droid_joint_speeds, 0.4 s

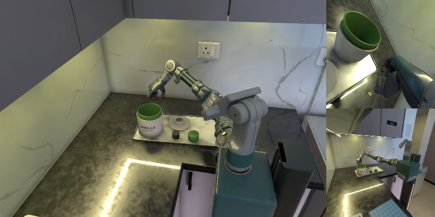R joints 56 76 -23 53 92 -88 -65, 483 -627 112, 7 -12 -99, 82 57 -1, 12, tips 17 28 106, 17 66 108, 7 44 74, -10 40 66, -21 39 59. Torso joints 604. Base. Camera 133 548 884, 21 -80 -56, -97 -24 -3

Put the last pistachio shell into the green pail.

[-0.03, -0.18, 0.01, -0.65, -0.14, 0.37, -0.46, 0.87, 0.000, 0.000, 0.000, 0.000, 0.000, 0.000, 0.000, 0.000, 0.000, 0.000, 0.000, 0.000, 0.000, 0.000, 0.000, 0.000, 0.000, 0.000, 0.000]
